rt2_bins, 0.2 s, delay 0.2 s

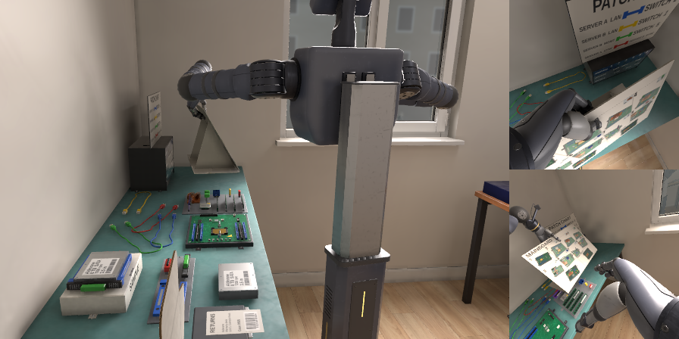R 451 -72 390, -7 82 -57, 100 9 0, 96, tips 15 -12 123, 21 106 124, 4 106 125, -13 107 122, -28 104 102. L 728 318 379, 31 -52 -79, -20 -85 48, 0, tips 16 -41 124, 21 -53 125, 4 -51 125, -12 -49 122, -27 -47 108. Base. Camera -1038 574 577, 93 -26 -25, -27 -96 1

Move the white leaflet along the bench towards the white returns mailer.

0 128 128 128 128 128 128 0 128 128 128 128 128 128 128 128 128 128 128 128 128 128 128 128 128 128 128 128 128 255 128 128 128 128 128 128 128 128 128 128 128 128 128 128 128 77 128 128
